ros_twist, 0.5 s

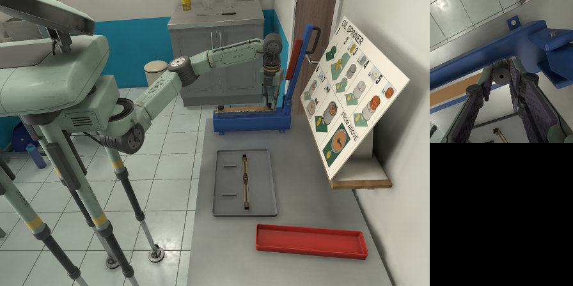R 777 264 122, 0 0 -100, 87 -49 0, 23. Base. Camera 554 -779 778, -2 77 -63, 100 -4 -8

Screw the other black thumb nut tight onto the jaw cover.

twist: {linear: {x: 0.002, y: 0.002, z: 0.000}, angular: {x: 0.01, y: -0.01, z: -0.19}}
gripper: {position: 0.014}
cmd_vel: {linear: {x: 0.000, y: 0.000}, angular: {z: 0.000}}
